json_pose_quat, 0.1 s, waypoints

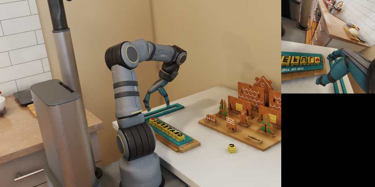R 288 237 76, -3 -21 -98, -76 64 -11, 66, tips 13 0 104, 18 79 106, 3 79 105. Base. Camera -356 -877 618, 43 83 -35, 86 -49 -12
{"arm": {"position": [0.288, 0.237, 0.076], "rotation": [0.058, 0.414, -0.904, 0.089], "gripper": 0.066, "thumb": [0.013, 0.000, 0.104], "index": [0.018, 0.079, 0.106], "middle": [0.003, 0.079, 0.105]}, "base": [0.000, 0.000, 0.000]}

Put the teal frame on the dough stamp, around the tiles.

{"arm": {"position": [0.322, 0.315, 0.066], "rotation": [0.000, 0.067, -0.998, 0.012], "thumb": [0.013, -0.001, 0.104], "middle": [0.004, 0.079, 0.105]}}
